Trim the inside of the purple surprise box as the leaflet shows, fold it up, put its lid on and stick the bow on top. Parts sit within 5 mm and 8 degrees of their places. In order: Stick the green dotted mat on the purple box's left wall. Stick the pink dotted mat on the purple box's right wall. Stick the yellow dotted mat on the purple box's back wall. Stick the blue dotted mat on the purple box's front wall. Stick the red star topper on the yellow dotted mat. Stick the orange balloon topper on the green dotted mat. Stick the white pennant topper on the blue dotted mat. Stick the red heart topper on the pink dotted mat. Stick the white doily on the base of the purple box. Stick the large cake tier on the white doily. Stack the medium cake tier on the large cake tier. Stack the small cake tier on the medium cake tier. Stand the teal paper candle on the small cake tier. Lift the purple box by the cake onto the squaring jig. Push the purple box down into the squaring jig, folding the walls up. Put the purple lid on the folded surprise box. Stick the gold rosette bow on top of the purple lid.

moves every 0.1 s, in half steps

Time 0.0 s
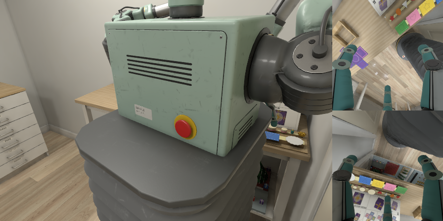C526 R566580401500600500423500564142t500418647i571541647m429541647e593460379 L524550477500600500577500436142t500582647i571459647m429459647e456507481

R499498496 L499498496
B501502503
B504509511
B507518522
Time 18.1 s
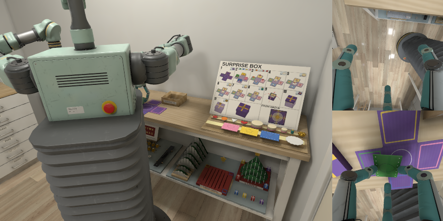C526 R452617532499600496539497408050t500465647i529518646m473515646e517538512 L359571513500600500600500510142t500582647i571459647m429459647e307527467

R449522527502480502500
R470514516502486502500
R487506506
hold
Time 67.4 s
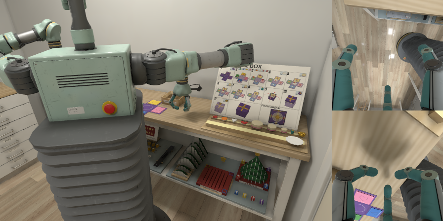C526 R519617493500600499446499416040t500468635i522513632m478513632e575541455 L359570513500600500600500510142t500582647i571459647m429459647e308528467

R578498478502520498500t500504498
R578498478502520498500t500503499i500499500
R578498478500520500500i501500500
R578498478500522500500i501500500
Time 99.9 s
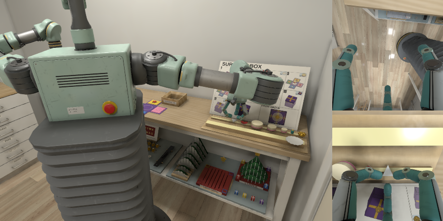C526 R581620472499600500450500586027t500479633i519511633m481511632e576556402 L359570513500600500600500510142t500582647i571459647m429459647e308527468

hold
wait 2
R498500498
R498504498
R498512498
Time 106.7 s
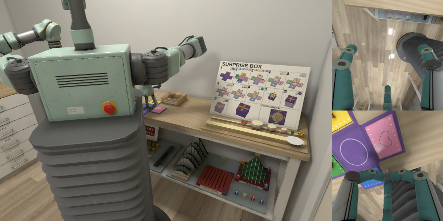C526 R467620506500600500517500402014t500484632i512507632m487507632e534538505 L359570513500600500600500510142t500582647i571459647m429459647e308527467

R440512516502458500500
R444516515502460500500
R453516512502466502500
R467514508500474502500t500503498m501499500
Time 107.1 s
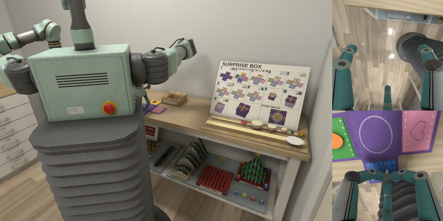C526 R457623509500600500542500409014t500484632i512507632m487507632e523541510 L359571513500600500600500510142t500582647i571459647m429459647e308527467

R478508505500484502500
R490504501500492500500
Ri498498498m501499499
R502498498t500502499m500499500
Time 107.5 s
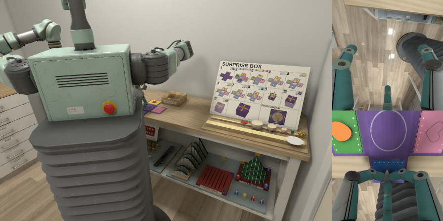C526 R453625510500600500549500413014t500484632i513506632m487507632e520543511 L359570513500600500600500510142t500582647i571459647m429459647e307527467

hold
hold
Rm501499499
hold
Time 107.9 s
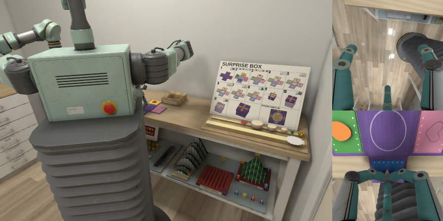C526 R454625510500600500549500413014t500484632i512506632m487507633e520543511 L359570513500600500600500510142t500582647i571459647m429459647e307527467

hold
R504498498
hold
R504498498
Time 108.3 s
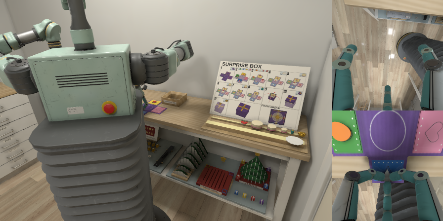C526 R454625510500600500549500413014t500484632i512506632m487507632e520543511 L359570513500600500600500510142t500582647i571459647m429459647e307527467

hold
hold
R502500498
R502504498500498500500
R503508496
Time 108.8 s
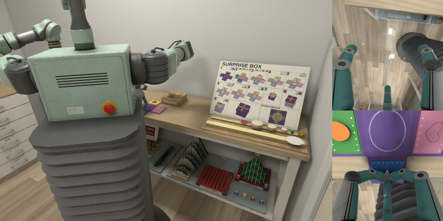C526 R454626510500600500550500413014t500484632i512506632m487507632e520543511 L359570513500600500600500510142t500582647i571459647m429459647e307527467

R503512496500498500500
R501514496500498500500
R502512498
R502508498
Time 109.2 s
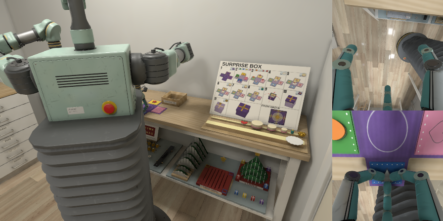C526 R454628510500600500550500414014t500484632i513506632m487507632e520545511 L359570513500600500600500510142t500582647i571459647m429459647e307527467

R502506498
hold
Rm502499499
R502502498
R502500498
R502498498t500501500i499499500m501500500
Rt500499500i501500500m499500500
Rt500497500i502501500m498501500
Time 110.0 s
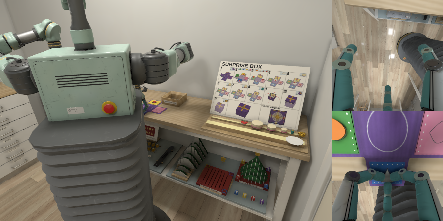C526 R454628510500600500550500414014t500484632i513507632m487507632e520546511 L359571513500600500600500510142t500582647i571459647m429459647e308527467

Rt500496500i503502500m497502500
Rt500496500i504502500m496502500
Ri504503500m497502500
Rt500498501i503502501m498502501
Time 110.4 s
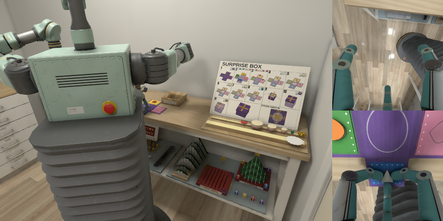C526 R454628510500600500550500414023t500480632i517509632m483509632e520546511 L359570513500600500600500510142t500582647i571459647m429459647e307527467

Ri502502501
Rm499501501
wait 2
R502494498
R502490498
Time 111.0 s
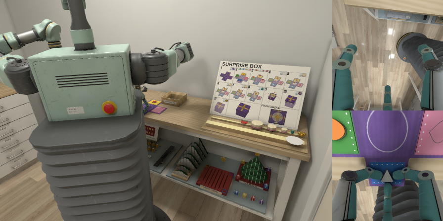C526 R454628510500600500550500414027t500478633i518510633m482511633e520546511 L359570513500600500600500510142t500582647i571459647m429459647e307527467

R502488498
R502488498
hold
R502494500
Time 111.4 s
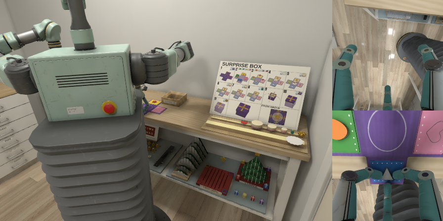C526 R454626510500600500550500414027t500478633i518510633m482511633e521544511 L359570513500600500600500510142t500582647i571459647m429459647e307527467

hold
Rt500506500i496498500m504497500
hold
Rt500505500i496498500m505497500
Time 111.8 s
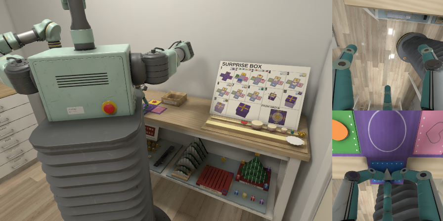C526 R454626510500600500550500414018t500484633i515509633m485508633e521544511 L359570513500600500600500510142t500582647i571459647m429459647e307527467

Rt500500499i498499499m502499499
Rt500502499i496498498m504498498
Rt500500499i499499499m502499499
Rt500502499i497498498m503498498
